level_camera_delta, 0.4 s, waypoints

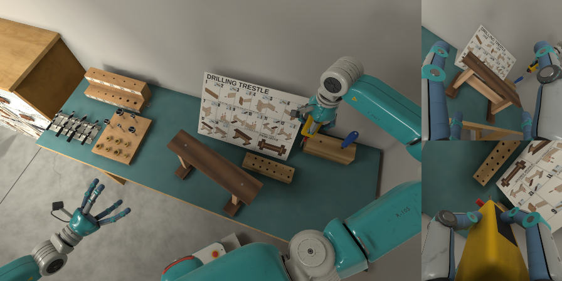R 267 668 371, 0 100 -1, 44 1 90, 34, tips 0 -25 121, 23 0 122, 0 23 122, -24 0 121. L -350 716 171, 62 8 78, 4 -100 7, 126, tips 0 73 123, 73 0 123, 0 -73 123, -73 0 123. Base. Camera 1025, -6 90 44, 100 7 0

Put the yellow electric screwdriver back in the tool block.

R620570571500501500486t500540469i453500452m500452451r548500452 L500500500t500500500i500500500m500500500r499500500 B500500500
